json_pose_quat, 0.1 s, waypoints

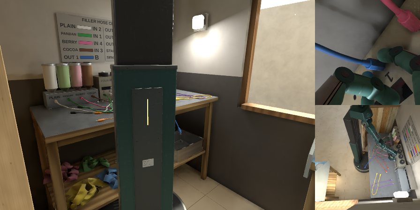R 563 -69 48, 40 17 -90, 83 36 44, 36, tips 0 29 106, 21 12 152, -21 12 152. Base. Camera -789 169 298, 92 -31 -25, -32 -95 1
{"arm": {"position": [0.563, -0.069, 0.048], "rotation": [0.125, 0.536, 0.814, 0.185], "gripper": 0.036, "thumb": [0.000, 0.029, 0.106], "index": [0.021, 0.012, 0.152], "middle": [-0.021, 0.012, 0.152]}, "base": [0.000, 0.000, 0.000]}

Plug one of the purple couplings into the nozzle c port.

{"arm": {"rotation": [0.126, 0.535, 0.815, 0.185], "gripper": 0.035, "thumb": [0.000, 0.029, 0.107], "index": [0.020, 0.012, 0.152], "middle": [-0.021, 0.012, 0.151]}}
